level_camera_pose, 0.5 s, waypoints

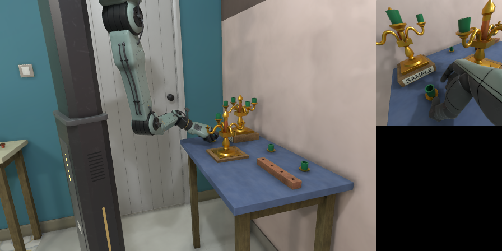R 108 434 1382, 39 72 58, 83 0 -55, 31, tips 22 21 131, 22 91 132, 8 53 90, -13 48 79. Base. Camera 470, -1 25 97, 100 5 0
R527608596539572558583500445031t500500500i500500500m500500500r500500500 B500500500

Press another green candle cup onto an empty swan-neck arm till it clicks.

R532613603538571559583501445021t500505497i502490498
